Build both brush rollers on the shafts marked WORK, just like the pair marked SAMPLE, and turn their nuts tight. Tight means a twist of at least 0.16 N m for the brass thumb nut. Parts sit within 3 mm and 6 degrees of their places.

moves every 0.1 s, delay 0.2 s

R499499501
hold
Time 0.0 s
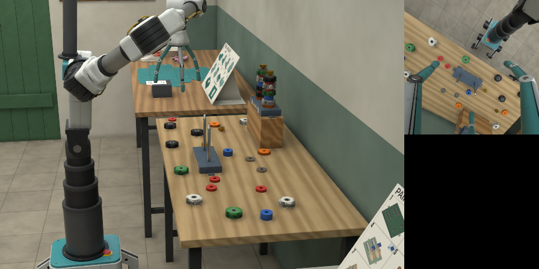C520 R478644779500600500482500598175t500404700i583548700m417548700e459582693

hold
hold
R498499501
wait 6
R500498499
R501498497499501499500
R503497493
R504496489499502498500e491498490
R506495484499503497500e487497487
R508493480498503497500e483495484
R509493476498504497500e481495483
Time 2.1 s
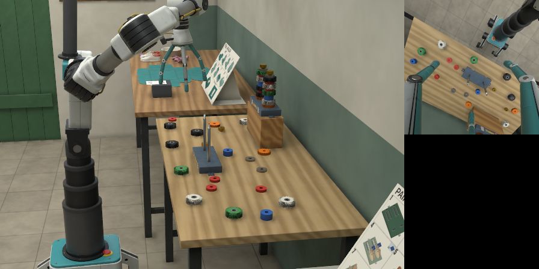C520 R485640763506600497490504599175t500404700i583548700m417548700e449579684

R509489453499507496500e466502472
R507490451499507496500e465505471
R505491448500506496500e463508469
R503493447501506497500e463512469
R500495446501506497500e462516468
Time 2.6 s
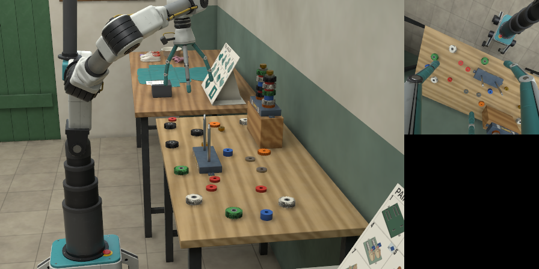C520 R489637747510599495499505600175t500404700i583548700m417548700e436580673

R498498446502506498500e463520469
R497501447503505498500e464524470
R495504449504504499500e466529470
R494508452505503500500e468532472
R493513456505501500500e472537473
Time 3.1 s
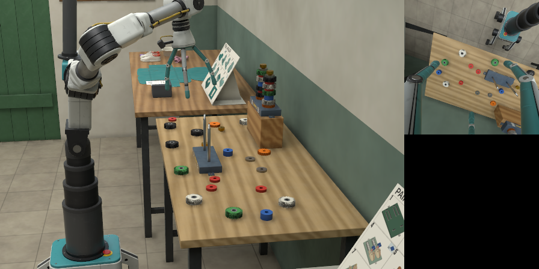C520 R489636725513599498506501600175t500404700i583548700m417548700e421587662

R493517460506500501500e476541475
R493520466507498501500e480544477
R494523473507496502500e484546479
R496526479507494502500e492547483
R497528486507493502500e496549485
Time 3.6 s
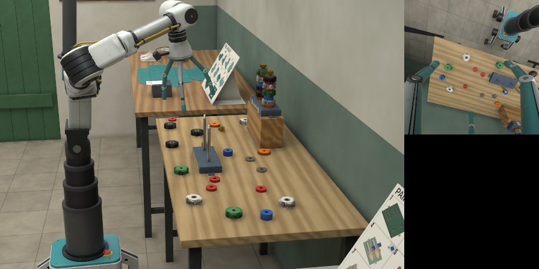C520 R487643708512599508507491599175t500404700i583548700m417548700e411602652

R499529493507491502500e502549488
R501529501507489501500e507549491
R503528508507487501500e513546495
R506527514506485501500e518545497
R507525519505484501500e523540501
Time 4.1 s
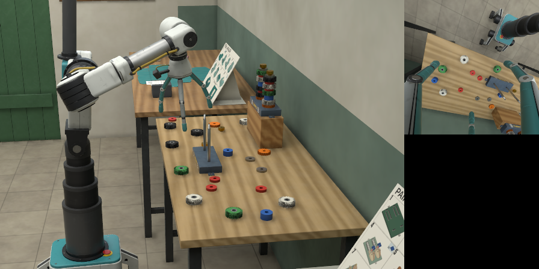C520 R486653705509598519496481598175t500404700i583548700m417548700e412620648

R509523524504482500500e526535503
R510520528503481500500
R510517531502481500500e532527509
R510514534501480499500e530512510
R510511534500480498500e526501510
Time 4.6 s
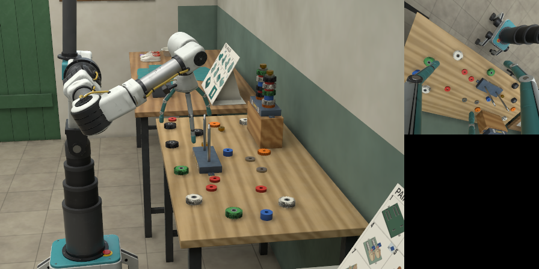C520 R489663713503596527474475593175t500404700i583548700m417548700e424637650

R508508535499479498500e529499512
R508506534498480498500e531500514
R508504533496481498500e530498514
R508501532495481497500e530495515
R506499530495482496500e527491515
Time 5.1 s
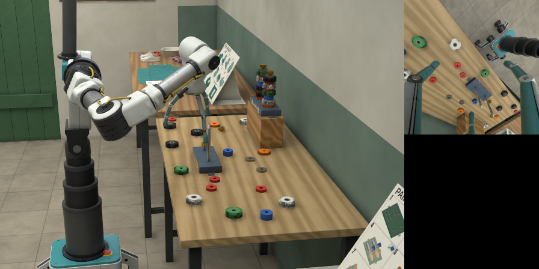C520 R493668726497597526450476583175t500404700i583548700m417548700e437638655

R506498528494482496500e526490515
R505497525494484497500e524488515
R504496523493485497500e522486515
R504495520493486497500e519483514
R503495518493487497500e517484513
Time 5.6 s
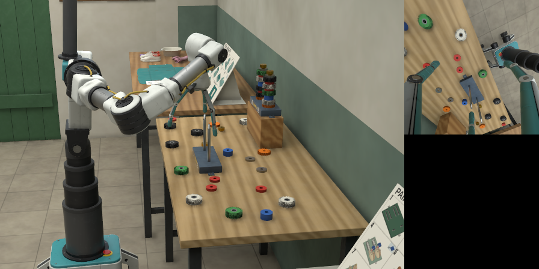C520 R496668736496598518430484570175t500404700i583548700m417548700e449634662

R503495515493488497500e514485511
R503495513493490497500e512486510
R503494511494491497500e510484510
R501494509494492497500e508487508
R501495508495493498500e506489506
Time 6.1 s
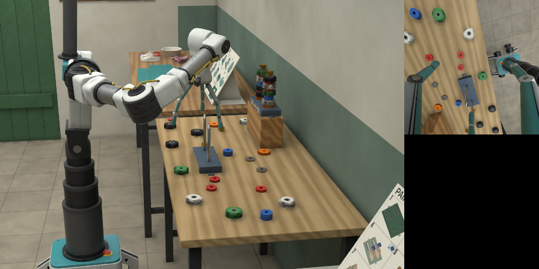C520 R498667741497600508419493558175t500404700i583548700m417548700e456627668

R501496506496495498500e505490506
R501496505497496499500
R500496503497497499500
hold
hold
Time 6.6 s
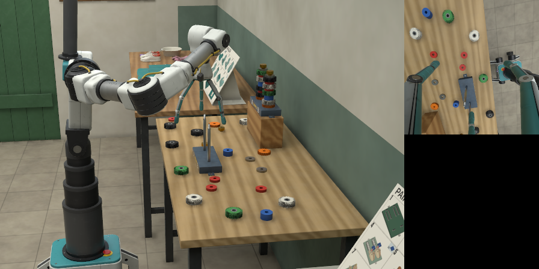C520 R499665743500600501414499551175t500404700i583548700m417548700e458623670

hold
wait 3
R497498502
hold
hold
R498498502
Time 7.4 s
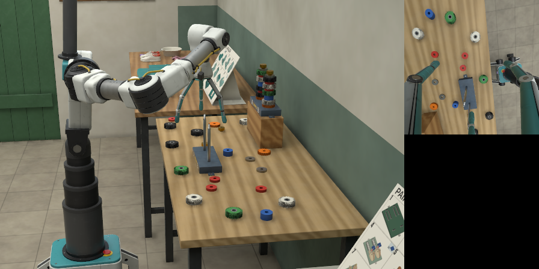C520 R499665743500600500414500551175t500404700i583548700m417548700e459623671

hold
hold
B500501502
B502504512
B505511529
B507518546
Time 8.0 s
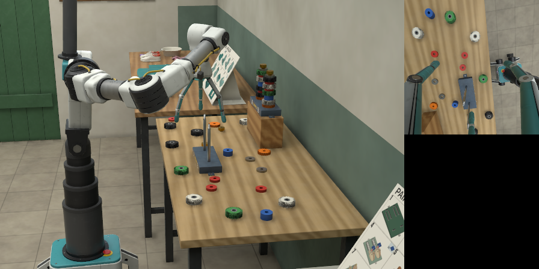C520 R499665745500600500413500550175t500404700i583548700m417548700e461623673

B508523557
B509524561
B509522557
B507516545
B504509528
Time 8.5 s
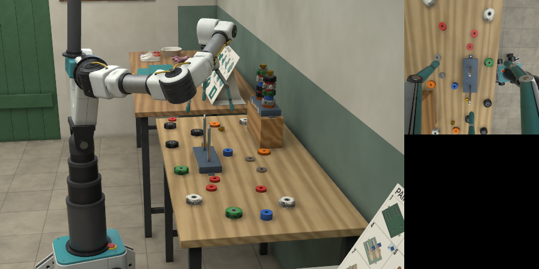C520 R507665787500600499405500530175t500404700i583548700m417548700e483622704

hold
hold
hold
hold
hold
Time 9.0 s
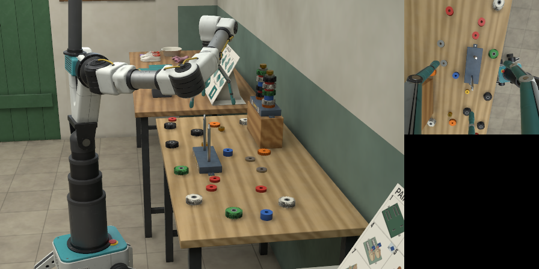C520 R508665790500600500404500527175t500404700i583548700m417548700e487623710

hold
hold
hold
hold
hold
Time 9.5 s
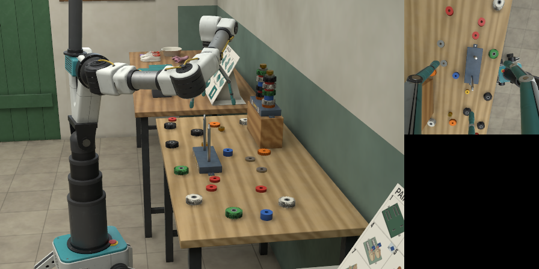C520 R508665791500600500404500527175t500404700i583548700m417548700e487623711

R499501506t500505500i496498500m504498500
R499505514t500510500i491495500m509495500
R500511530t500512500i490494500m510494500
R501517544t500511500i491495500m509495500
R502522557t500511500i491495500m509495500
R503526564t500511500i491495500m509495500
R502528568t500511500i491495500m509494500
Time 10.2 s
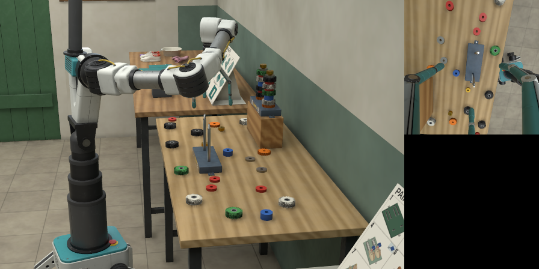C520 R508670802499600500404500527145t500422700i568540700m432540700e493623720

R502528570t500511500i490494500m509494500
R502529571t500511500i490494500m510495500
R502528571t500511500i490494500m510495500e514507560
R502528571t500511500i490494500m510495500
R503529570t500511500i490494500m510494500
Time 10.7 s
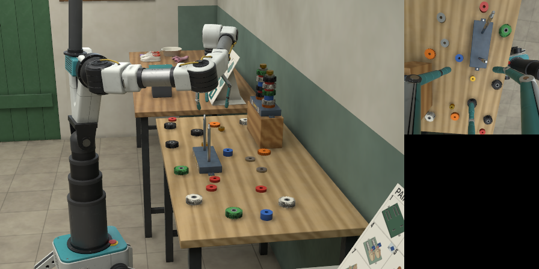C520 R510680826499600499404499527111t500439700i554531700m446531700e501626744

R503529571t500503500i497498500m503498500
R503529571t500509499i488493499m512493499
R502529571t500502500i498499500m503498500
R502528570t500508499i491495499m509495499
R502528570t500497500i503502500m497502500
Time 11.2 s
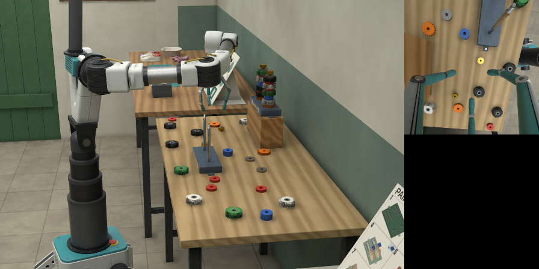C520 R512693857499600499404499527077t500454699i539522699m461522699e503630770

R502529570i503502500
R503529570
R503529570
R503531568
R502532565
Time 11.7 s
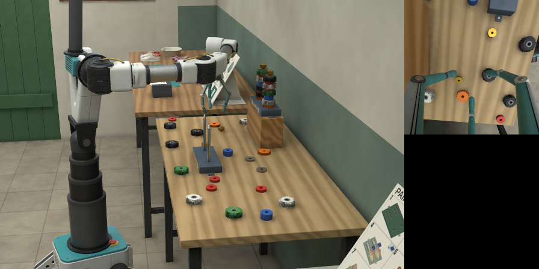C520 R514705884499600499404499527083t500452699i541524699m459524699e497635798

R502531556
R501529545
R500524530
R500518518
R500511508
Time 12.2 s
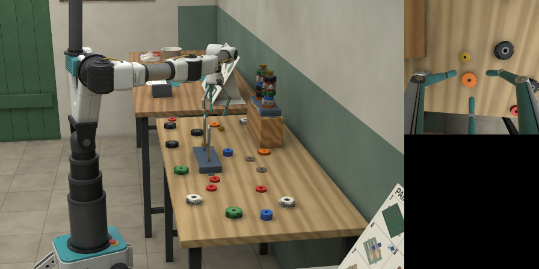C520 R515716904499600499404499527083t500452699i541524699m459524699e482640823

hold
hold
hold
hold
R498503498t500501500i499499500m501499500
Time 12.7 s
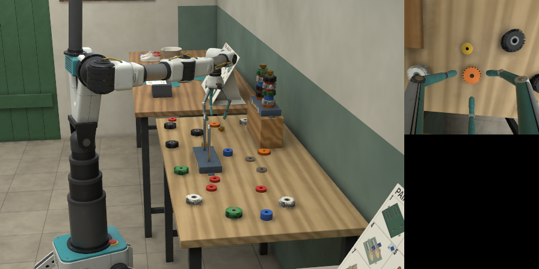C520 R515720908500600500404500527083t500452699i541524699m459524699e479641826

R498508497t500506499i492495499m508495499
R498515496t500502500i498499500m502499500
R498518497t500505500i495497500m505497500
R498517498t500500501i502501501m498501501
R498513499
hold
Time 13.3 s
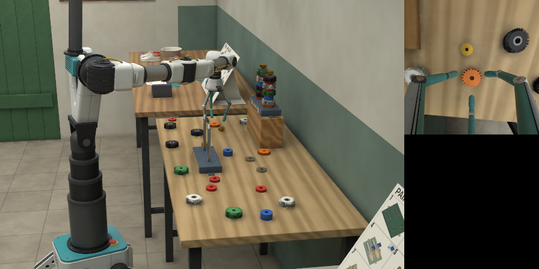C520 R515724907500600500404500527072t500457699i536521699m464521699e480644825

R498503500
hold
hold
hold
hold
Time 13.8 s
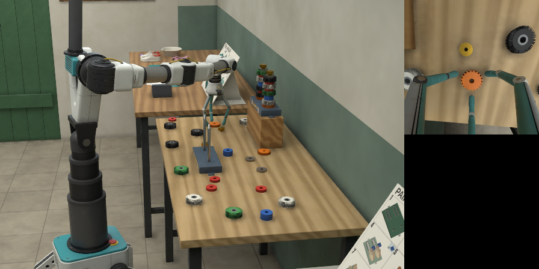C520 R515727907500600500404500527076t500456700i538522700m462522700e479645825

R498500500
R498502500
R498504499
R498505499
R498506499
R498506500
R498499500
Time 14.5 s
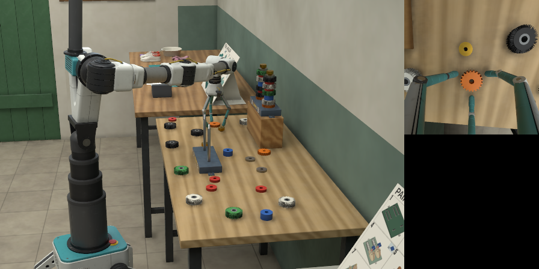C520 R515729907500600500404500527076t500456700i538522700m462522700e479646825

hold
Ri500501500
hold
hold
hold
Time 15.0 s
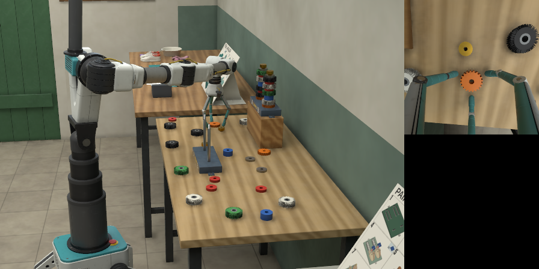C520 R515729907500600500404500527076t500455700i538522700m462522700e479646825

Rt500504500i497498500m503498500
Rt500510500i492495500m508495500
Rt500512500i490494500m511494500
Rt500511500i490494500m510494500
Rt500507498i492495498m508495498
Rt500513496i484489495m515492495
Rt500519494i475484491m522488492
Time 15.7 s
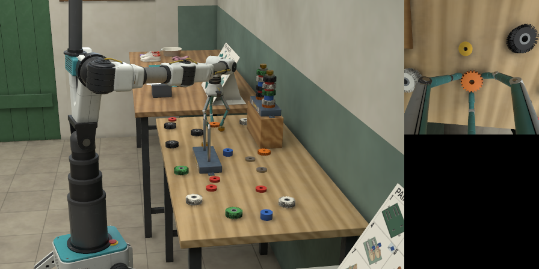C520 R515729907500600500404500527053t500467700i529518700m473515700e479646825

Rm521489494
R498497500m520489494
R498491500t500517496i476483492
R498483497
R498473491
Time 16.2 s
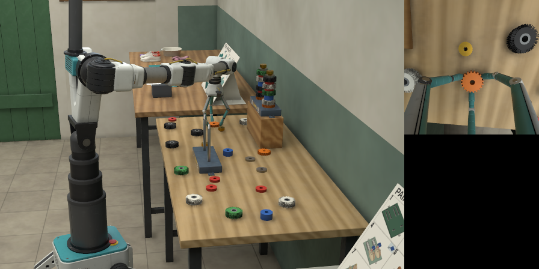C520 R515729907500600500404500527049t500469698i528518699m475514698e479646825

R497466482
R495461467
R493460454500499500500
R492460443i477482492m520490494
R491462436500498500500
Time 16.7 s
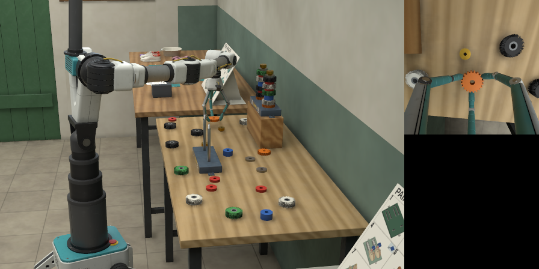C520 R514718901500600500404500527049t500469698i528518699m475514698e489640812

R490464433
R489465432499498501500
R489466432499498501500
R490466432499498501500
R490467432499498501500
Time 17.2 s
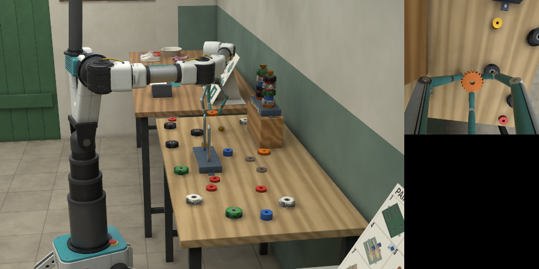C520 R511704876501600501403501525049t500469698i529517699m475515698e501634784

R490467432499498501500
R490467432499498501500
R489467432499498501500
R490467432499498501500
R490467434i477481492m520491494
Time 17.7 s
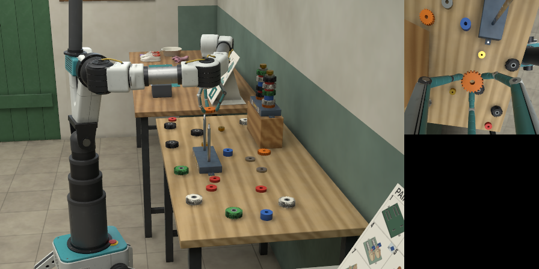C520 R508691849501600501403501523049t500469698i529517699m475515698e503629758

R491471440499498501500
R492474449
R493481462
R495486475
R496492486499500500500
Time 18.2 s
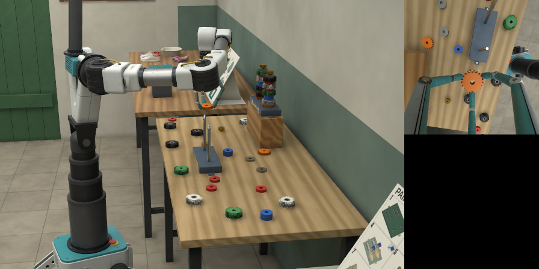C520 R505680825500600501402500520049t500469698i530517699m476515698e500626737

Ri476483492m518490495
hold
hold
hold
hold
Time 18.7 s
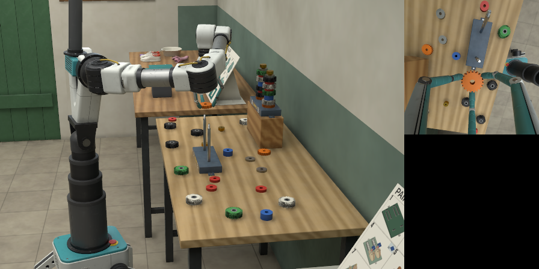C520 R504678820500600500402500520049t500469698i530517699m476515698e499625734

hold
R499499495
R498499488
R497499476
R496500466
R496504467
R497510473
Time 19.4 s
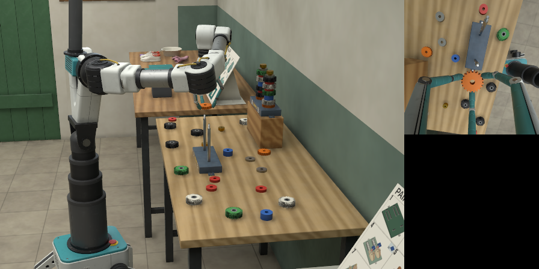C520 R504678814500600500402500520049t500469698i530517699m476515698e497626728

R498516485t501517496i475483491m517489495
R498520493
R498523498
R498526500e497509492
R499534500e497511493
